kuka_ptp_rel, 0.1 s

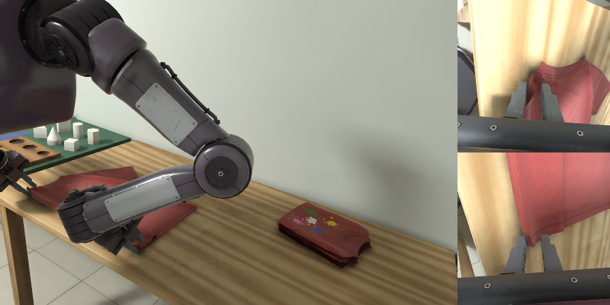R joints 26 54 -129 122 77 -50 -46, 218 -197 28, 57 -1 -82, 82 0 57, 20. L joints 21 68 -121 124 64 -41 -38, 215 249 27, 58 0 -82, 82 1 58, 20. Torso joints 810. Base. Camera -310 -693 581, 83 42 -37, 49 -86 12

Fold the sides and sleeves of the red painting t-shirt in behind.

R: PTP_REL {A1 -2.03, A2 0.75, A3 1.44, A4 1.14, A5 1.12, A6 1.20, A7 -2.18}
R: GRIP(23.1)
L: PTP_REL {A1 -0.40, A2 0.39, A3 -0.34, A4 1.21, A5 1.39, A6 0.02, A7 -1.64}
L: GRIP(22.6)
